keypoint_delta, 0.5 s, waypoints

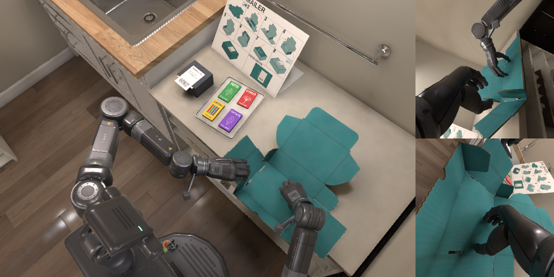R 209 1180 331, 23 97 10, -44 1 90, 65, tips 15 7 124, 21 87 125, 4 87 126, -13 87 122, -28 89 109. L 20 1072 403, 55 77 32, -82 43 39, 34, tips 15 -22 124, 21 -71 125, 4 -72 125, -13 -72 122, -27 -75 109. Base. Camera 1979, -8 89 45, 100 9 0

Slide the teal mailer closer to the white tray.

R499512502503497489499502497t500500500i503506499m500500500r500500500l500500500 L603463553424528477437558463t500500500i500500500m500500499r500500500l500500500 B500500500
